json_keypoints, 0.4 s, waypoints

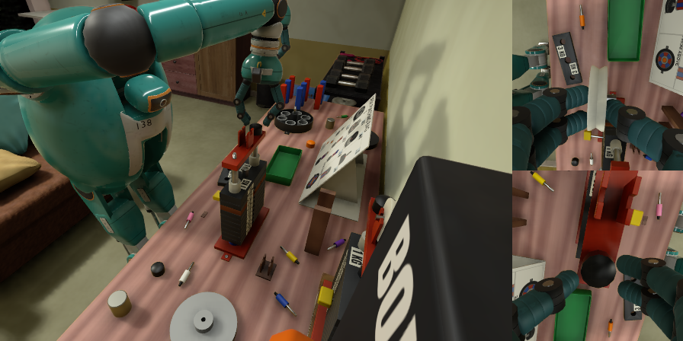R 463 0 330, -2 -10 -99, -97 -24 4, 30, tips 0 -24 145, 12 23 147, -12 24 147. L 413 214 413, -3 0 -100, 100 -1 -3, 9, tips 0 12 145, 12 -13 146, -12 -13 146. Base. Camera 675 -569 623, -28 75 -60, 93 37 4
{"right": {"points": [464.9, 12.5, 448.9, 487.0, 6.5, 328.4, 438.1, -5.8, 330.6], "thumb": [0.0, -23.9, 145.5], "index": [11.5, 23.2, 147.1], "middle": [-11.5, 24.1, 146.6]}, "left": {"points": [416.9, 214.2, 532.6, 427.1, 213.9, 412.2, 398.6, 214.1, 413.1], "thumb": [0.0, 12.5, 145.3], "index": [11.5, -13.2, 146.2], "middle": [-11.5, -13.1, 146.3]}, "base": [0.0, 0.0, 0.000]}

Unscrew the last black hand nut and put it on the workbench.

{"right": {"points": [464.5, 8.3, 453.2, 482.5, -17.9, 334.6, 442.9, 16.1, 332.5], "thumb": [0.0, -24.6, 145.4], "index": [11.5, 24.4, 147.1], "middle": [-11.5, 24.6, 146.6]}, "left": {"points": [417.5, 214.1, 532.2, 423.4, 213.8, 411.9, 403.4, 214.0, 412.6], "thumb": [0.0, -2.8, 137.8], "index": [11.5, -1.3, 141.6], "middle": [-11.5, -1.9, 142.1]}, "base": [-0.1, 0.0, 0.000]}
